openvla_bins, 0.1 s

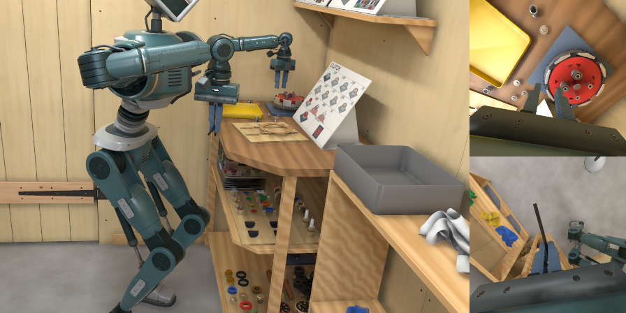R -53 -78 1228, -7 93 35, -98 -13 13, 4. L 211 -327 2114, -8 94 34, 86 -11 50, 28. Base. Camera 1388, 7 -93 -35

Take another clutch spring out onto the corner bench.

128 128 128 128 128 128 1 135 123 139 129 110 121 66 128 128 128
